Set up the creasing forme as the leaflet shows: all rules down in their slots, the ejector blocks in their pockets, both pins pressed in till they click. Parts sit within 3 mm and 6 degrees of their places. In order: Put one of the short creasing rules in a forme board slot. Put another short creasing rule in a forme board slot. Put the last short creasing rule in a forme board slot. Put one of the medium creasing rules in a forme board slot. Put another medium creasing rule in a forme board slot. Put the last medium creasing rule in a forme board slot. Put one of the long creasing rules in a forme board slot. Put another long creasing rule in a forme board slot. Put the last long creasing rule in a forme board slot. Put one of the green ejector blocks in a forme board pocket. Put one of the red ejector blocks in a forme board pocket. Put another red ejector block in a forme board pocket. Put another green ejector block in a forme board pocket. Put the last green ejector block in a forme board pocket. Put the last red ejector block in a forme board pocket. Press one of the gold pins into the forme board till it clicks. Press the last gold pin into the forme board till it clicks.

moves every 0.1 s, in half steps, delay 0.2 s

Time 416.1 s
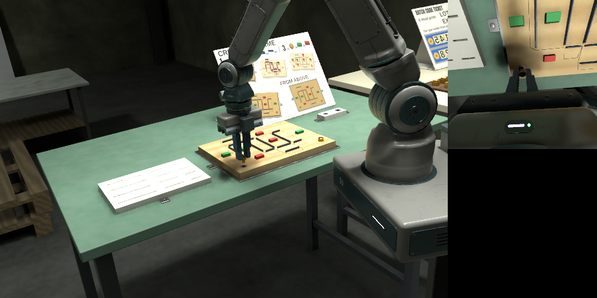C522 R502613519500600501587500549014e547488483

R500514500
R500514500499500501500
R500516500
R500518500
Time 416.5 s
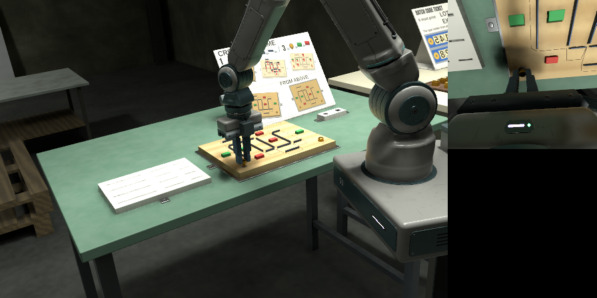C522 R501616519499600501587500549014e544489483

R500518500
R500518500
hold
hold
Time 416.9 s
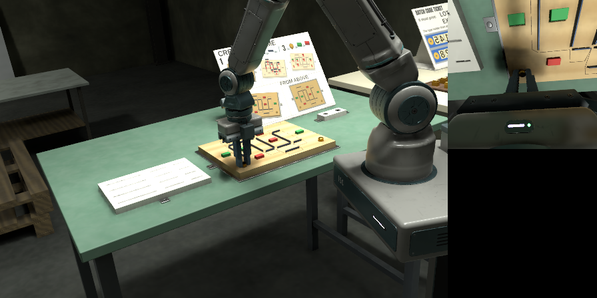C522 R501618519499600500587501549014e543490484

R500506500
R500502500
R500500500
R500498500
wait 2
R500500500
R500502500501500501514
hold
R500502500500500500500
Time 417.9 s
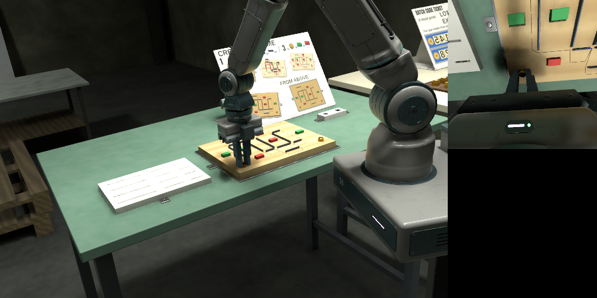C522 R501618519499600500587500549014e543490484

hold
hold
hold
R500482500500500500532
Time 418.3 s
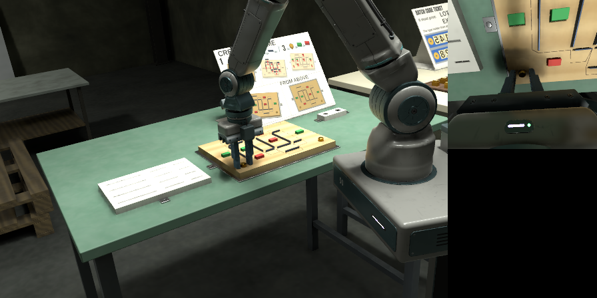C522 R501619519499600501587501549028e543490484

R501462499
R504438498
R510422498
R518412495
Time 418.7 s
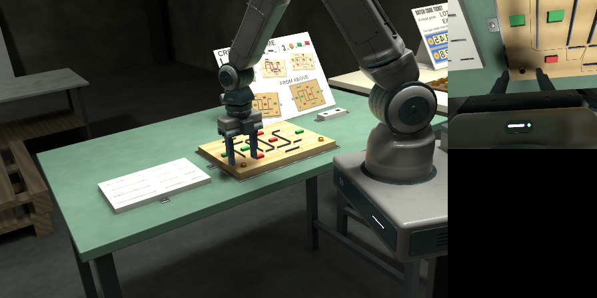C522 R502611518499600501587501549060e549487482

R527412492
R535416489
R539424487
R535442489
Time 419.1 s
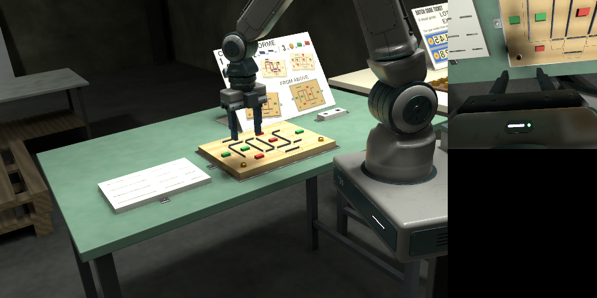C522 R507593517499600501587501549060e568480482

R527462492
R513482495
R504494498
hold
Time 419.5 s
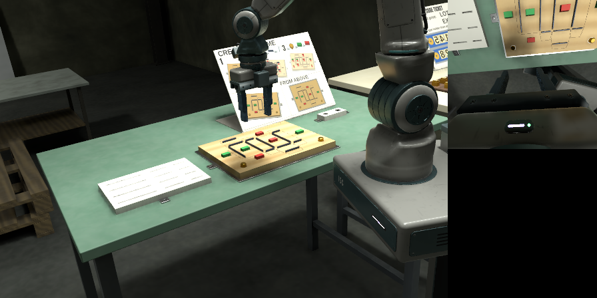C522 R513584515499600501587501549060e581478485

hold
hold
hold
hold
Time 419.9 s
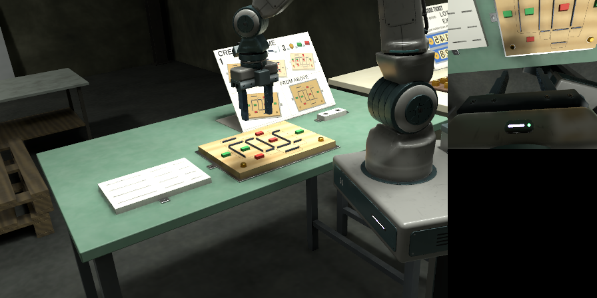C522 R513584515499600500587501549060e581478485

hold
hold
hold
hold
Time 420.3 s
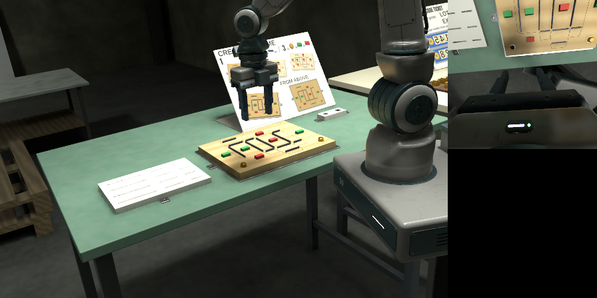C522 R513584515499600500587501549060e581478485

hold
hold
hold
hold
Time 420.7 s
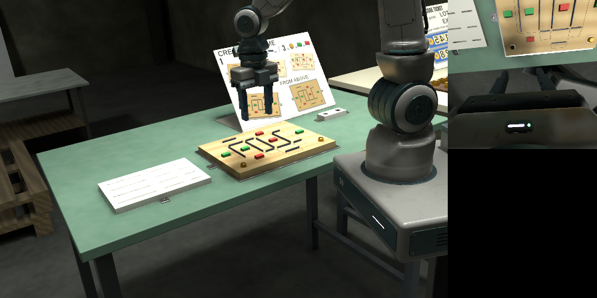C522 R513584515499600500587501549060e581478485

done
